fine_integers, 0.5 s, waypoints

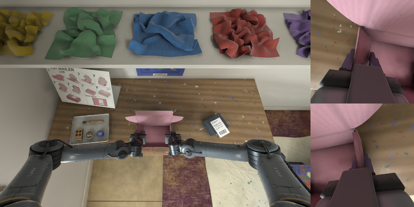R 349 -109 23, 47 0 -88, 0 -100 0, 14. L 347 105 36, 50 0 -87, 0 -100 0, 46. Base. Camera 216 0 937, 36 0 -93, 0 -100 0
34867,-10897,2322,-30453,19,-7657,1409,34730,10465,3554,30343,77,8062,4556,0,0,0

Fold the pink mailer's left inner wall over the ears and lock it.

34933,-10996,1228,-30357,-63,-8076,1274,34976,11904,2733,30292,78,8154,1442,-2,-2,-3
